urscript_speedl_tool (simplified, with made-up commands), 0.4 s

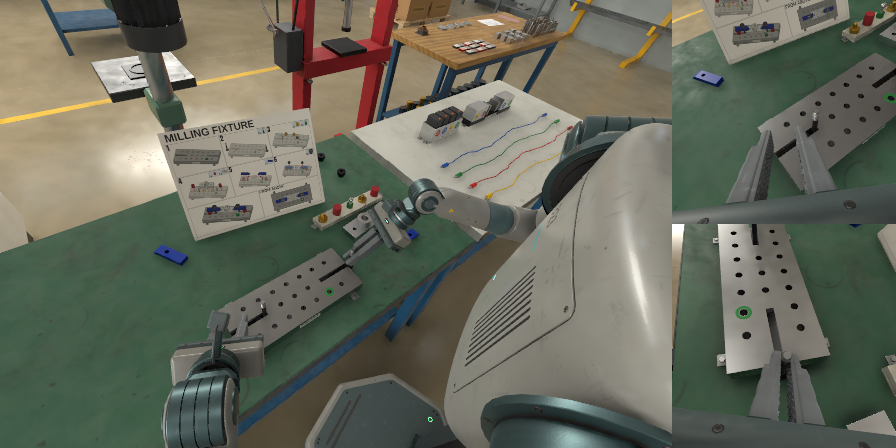R 110 691 487, -61 76 -22, -33 1 95, 9. L -141 612 259, -11 69 72, 99 0 15, 28. Camera 1603, 8 75 66, 99 -10 0

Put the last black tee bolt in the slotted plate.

right: speedl(in_tool([0.004, 0.000, 0.001, -0.02, -0.03, -0.01]), a=5)
right: rq_move(255)
left: speedl(in_tool([0.000, 0.000, 0.000, 0.00, 0.00, 0.00]), a=5)
left: rq_move(199)
